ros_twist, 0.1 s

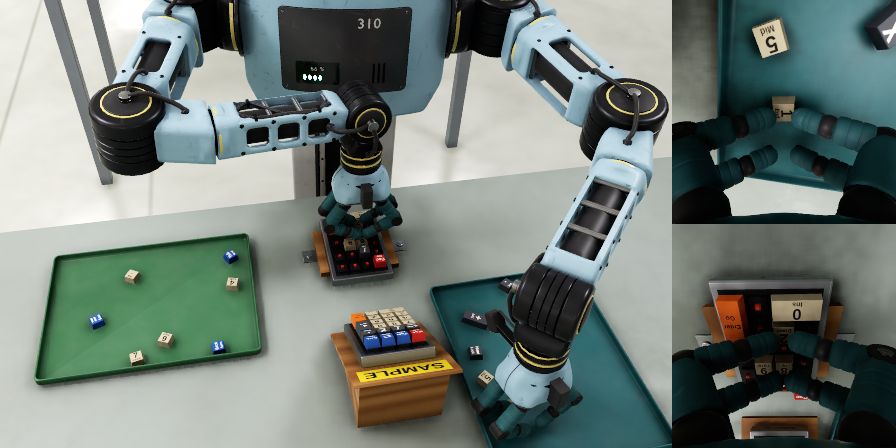R 292 28 26, 9 1 -100, -18 98 0, 5, tips 19 -11 109, 19 11 109, -19 7 107, -19 -8 107. L 600 230 4, 7 3 -100, -44 90 0, 10, tips 19 13 110, 19 -13 109, -19 -13 109, -19 13 109. Base. Camera 1044 -3 781, -72 -1 -70, -1 100 0

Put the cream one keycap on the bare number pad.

right_twist: {linear: {x: -0.001, y: 0.004, z: 0.023}, angular: {x: 0.00, y: 0.00, z: 0.00}}
right_gripper: {position: 0.008}
right_thumb: {thumb_x: 0.000, thumb_y: -0.020, thumb_z: 0.001}
right_index: {index_x: 0.000, index_y: 0.020, index_z: 0.005}
right_middle: {middle_x: 0.000, middle_y: 0.021, middle_z: 0.001}
right_ring: {ring_x: 0.000, ring_y: -0.021, ring_z: 0.002}
left_twist: {linear: {x: 0.002, y: -0.003, z: -0.002}, angular: {x: 0.00, y: 0.00, z: 0.00}}
left_gripper: {position: 0.005}
left_thumb: {thumb_x: 0.000, thumb_y: 0.004, thumb_z: -0.013}
left_index: {index_x: 0.000, index_y: -0.004, index_z: -0.013}
left_middle: {middle_x: 0.000, middle_y: 0.000, middle_z: -0.015}
left_ring: {ring_x: 0.000, ring_y: 0.000, ring_z: -0.015}
cmd_vel: {linear: {x: 0.000, y: 0.000}, angular: {z: 0.00}}
